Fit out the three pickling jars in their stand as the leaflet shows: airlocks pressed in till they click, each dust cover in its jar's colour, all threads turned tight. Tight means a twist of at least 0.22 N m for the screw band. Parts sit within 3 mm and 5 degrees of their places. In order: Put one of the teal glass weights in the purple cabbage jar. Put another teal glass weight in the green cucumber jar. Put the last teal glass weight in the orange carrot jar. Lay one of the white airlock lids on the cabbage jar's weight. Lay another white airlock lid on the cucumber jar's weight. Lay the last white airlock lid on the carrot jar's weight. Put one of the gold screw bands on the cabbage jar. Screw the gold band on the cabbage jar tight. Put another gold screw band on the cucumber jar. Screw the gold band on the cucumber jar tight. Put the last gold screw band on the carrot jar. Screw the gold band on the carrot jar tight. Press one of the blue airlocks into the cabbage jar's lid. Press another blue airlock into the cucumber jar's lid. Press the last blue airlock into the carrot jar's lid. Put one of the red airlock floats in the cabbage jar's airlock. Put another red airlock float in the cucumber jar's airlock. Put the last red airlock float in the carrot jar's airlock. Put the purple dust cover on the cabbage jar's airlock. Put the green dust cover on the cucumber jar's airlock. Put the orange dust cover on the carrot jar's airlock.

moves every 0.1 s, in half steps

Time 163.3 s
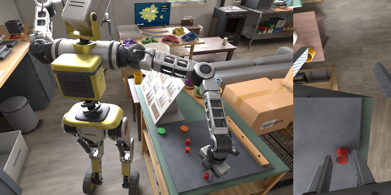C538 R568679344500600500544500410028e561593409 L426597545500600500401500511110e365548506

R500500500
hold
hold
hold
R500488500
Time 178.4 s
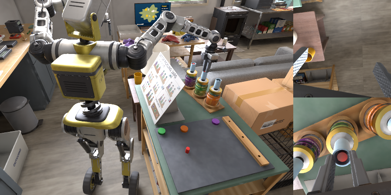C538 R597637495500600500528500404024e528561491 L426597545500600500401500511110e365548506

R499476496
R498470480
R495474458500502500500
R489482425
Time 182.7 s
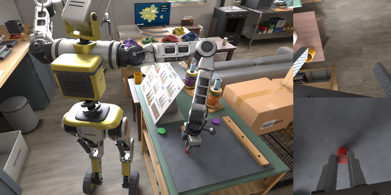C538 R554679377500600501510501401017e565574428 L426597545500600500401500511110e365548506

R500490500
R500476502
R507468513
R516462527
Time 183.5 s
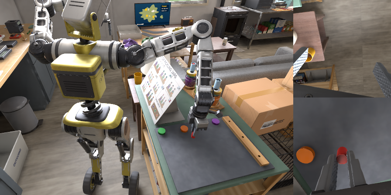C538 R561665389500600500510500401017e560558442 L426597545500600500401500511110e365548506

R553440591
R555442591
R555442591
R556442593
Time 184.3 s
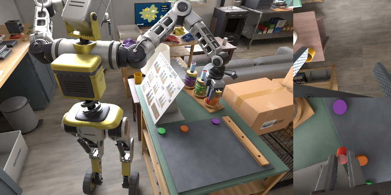C538 R586639431500600500510500401017e541546472 L426597545500600500401500511110e365548506

R558450594
R559452596
R559456596
R559460596
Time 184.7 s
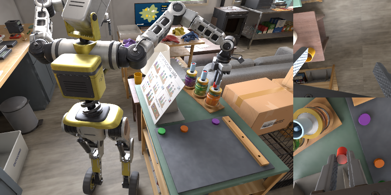C538 R599628451500600500510500401017e537549478 L426597545500600500401500511110e365548506

R555472589
R546484576
R533502550
R518514529
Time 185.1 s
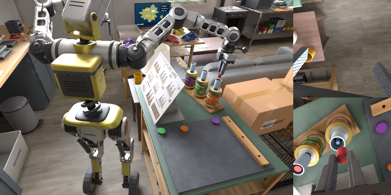C538 R608624466500600500510500401017e540554479 L426597545500600500401500511110e365548506

R508514511
hold
hold
hold
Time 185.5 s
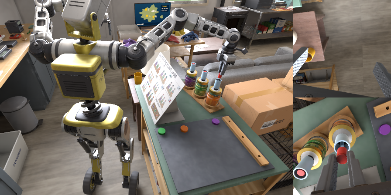C538 R610626468500600500510500401017e540555479 L426596545500600500401500511110e365548506

R500512500
R500520500
R500520500
R500514500
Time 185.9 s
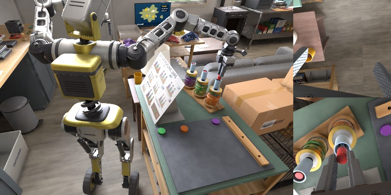C538 R610629468500600500510500401017e541557479 L426597545500600500401500511110e365548506

R500518498
R500526498
R500530500
R500528500
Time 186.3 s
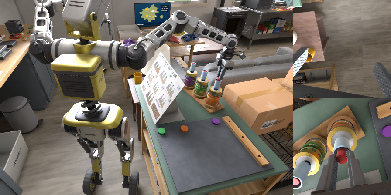C538 R610634468500600500510500401017e542559479 L426597545500600500401500511110e365548506

R500516500
R500506500
hold
hold
R500500500500500500510
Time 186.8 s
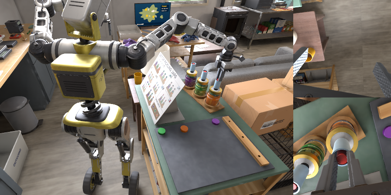C538 R610637468500600500510500401017e542560479 L426597545500600500401500511110e365548506

R500500502500500500508
hold
hold
hold
hold
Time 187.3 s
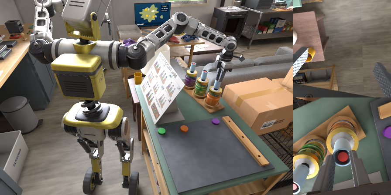C538 R610637468500600500510500401025e542560480 L426597545500600500401500511110e365548506

R500486500
R499474496
R500468482
R501472463500500500508
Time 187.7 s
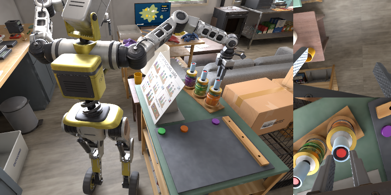C538 R610632467500600500510500401025e542558479 L426597545500600500401500511110e365548506

R502484432
R503500405500500500512
R503528395
R502554400500500500512
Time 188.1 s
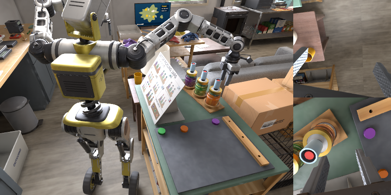C538 R610632449500600501510501401045e546555473 L426596545500600500401500511110e365548506

R500576412
R497590427
R496602442
R495608454
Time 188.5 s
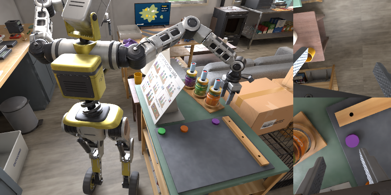C538 R610651433500600501510501401057e554563464 L426596545500600500401500511110e365548506

R492604469
R487594478
R489572488
R493548495
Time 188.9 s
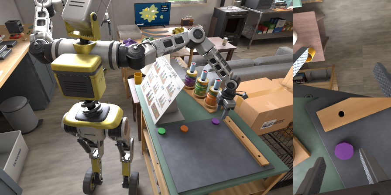C538 R608671428500600500510500401057e559572457 L426596545500600500401500511110e365548506

R496524499
hold
hold
hold
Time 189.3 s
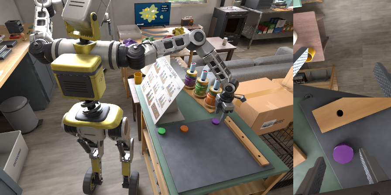C538 R607674427500600500510500401057e560573457 L426597545500600500401500511110e365548506

R494514501
R488530500
R487536498498500500500
R491534498
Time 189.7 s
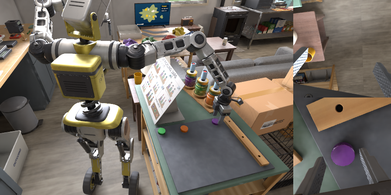C538 R605680427500600500510500401057e561575456 L426596545500600500401500511110e365548506

R496530499
R498526498
R500514500
hold
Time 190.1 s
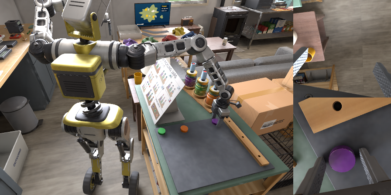C538 R605685427500600500510500401057e561578454 L426596545500600500401500511110e365548506

hold
R500500500500500500460
R500500500500500500460
R500500500500500500460
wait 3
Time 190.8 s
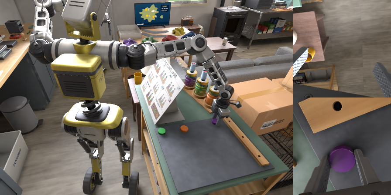C538 R605685427500600500510500401041e561578454 L426597545500600500401500511110e365548506

R500490500
R498478502
R491466514
R481460528
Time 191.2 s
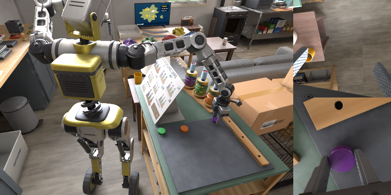C538 R604680428500600500510500401041e560575456 L426596545500600500401500511110e365548506

R470448551
R459436570
R454430583
R451430590
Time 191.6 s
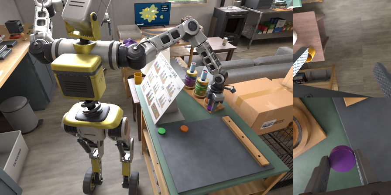C538 R596667442501600500510500401041e551563469 L426597545500600500401500511110e365548507

R454430595
R459432598
R463434599
R466436601
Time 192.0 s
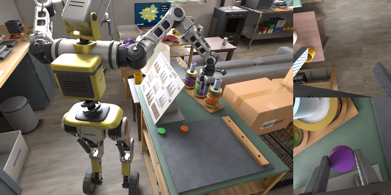C538 R587653463501600500510499401041e534553483 L426597545500600500401500511110e365548507

R468438605
R473440608
R480442610
R486446611
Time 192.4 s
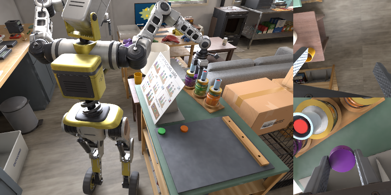C538 R582639486500600499510499401041e518550491 L426597545500600500401500511110e365548506

R493450614
R499454615
R506464611
R512478600
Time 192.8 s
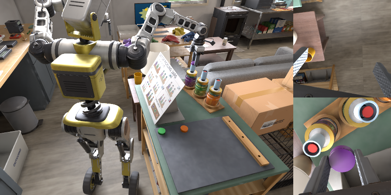C538 R581630507500600499510499401041e514554495 L426597545500600500401500511110e365548506

R515496572
R513508544
R508510519
R503504505
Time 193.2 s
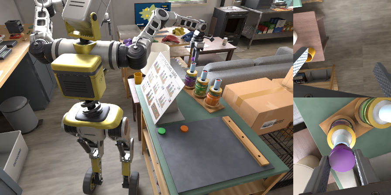C538 R584630521500600499510499401041e518559496 L426597545500600500401500511110e365548506

hold
hold
R500514500
R500526500
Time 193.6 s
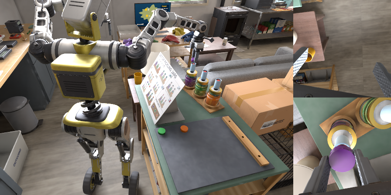C538 R584632521500600500510500401041e518560496 L426596545500600500401500511110e365548506

R500532500
R500528500
R500526500
R500522500
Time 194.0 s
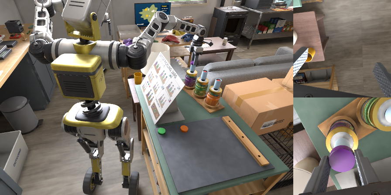C538 R584638521500600500510500401041e519563497 L426597545500600500401500511110e365548506

hold
R500504498
hold
R500500500
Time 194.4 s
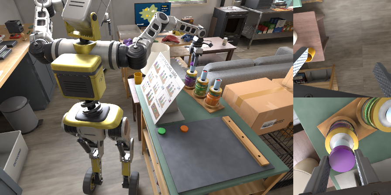C538 R584639521500600500510500401041e519564497 L426597545500600500401500511110e365548506

R500500502500500500511
hold
hold
hold
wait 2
